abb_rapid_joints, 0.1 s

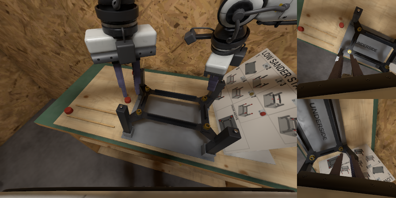R joints 125 40 -112 112 -83 95 11, 451 -242 231, 20 -32 -93, 78 -51 35, 27. L joints 121 23 -96 104 -62 91 97, 379 54 267, 2 2 -100, 30 -96 -1, 27. Torso joints 356. Base. Head 0 50. Camera 147 0 505, 64 0 -77, 0 -100 0
T_ROB_R: MoveAbsJ [124.9,39.6,-111.7,112.3,-83.3,94.7,11.2], vmax, fine, tool0;
T_ROB_R: g_MoveTo 27.1;
T_ROB_L: MoveAbsJ [121.4,22.6,-95.7,103.7,-61.9,90.5,96.7], vmax, fine, tool0;
T_ROB_L: g_MoveTo 27.1;
Set_torso [355.8];
Set_base [0.0,0.0,0.0];
Set_head [0.1,50.0];

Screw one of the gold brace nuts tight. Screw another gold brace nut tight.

T_ROB_R: MoveAbsJ [123.2,41.9,-109.2,110.2,-81.3,95.1,-16.0], vmax, fine, tool0;
T_ROB_L: MoveAbsJ [116.8,21.0,-99.1,105.6,-66.1,84.7,98.1], vmax, fine, tool0;
Set_torso [354.3];
